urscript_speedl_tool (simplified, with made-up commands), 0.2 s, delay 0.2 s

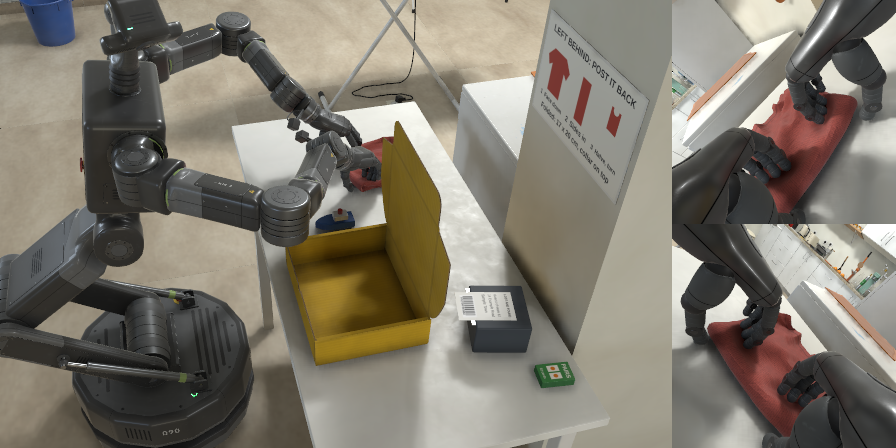R 58 1166 1498, 11 99 13, 67 -17 72, 43, tips 15 18 124, 21 76 125, 4 76 126, -12 77 122, -27 78 109. L 16 1166 1604, 17 99 -1, -98 17 6, 43, tips 15 -18 124, 22 -76 125, 4 -76 125, -13 -77 122, -27 -79 109. Base. Camera 1187, 0 66 75, 100 0 0

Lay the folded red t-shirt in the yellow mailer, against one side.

right: speedl(in_tool([0.004, -0.009, 0.003, 0.00, 0.00, 0.00]), a=5)
right: rq_move(171)
right: set_thumb([0.000, 0.005, 0.000])
right: set_index([0.000, -0.011, 0.000])
right: set_middle([0.000, -0.010, 0.001])
right: set_ring([0.000, -0.011, 0.000])
right: set_little([0.000, -0.009, 0.000])
left: speedl(in_tool([0.005, 0.007, -0.001, 0.00, 0.00, 0.00]), a=5)
left: rq_move(168)
left: set_thumb([0.000, -0.005, 0.000])
left: set_index([0.003, 0.012, 0.000])
left: set_middle([0.000, 0.008, 0.000])
left: set_ring([0.000, 0.010, 0.000])
left: set_little([0.000, 0.011, 0.000])
set_base([0.000, 0.000, 0.00])
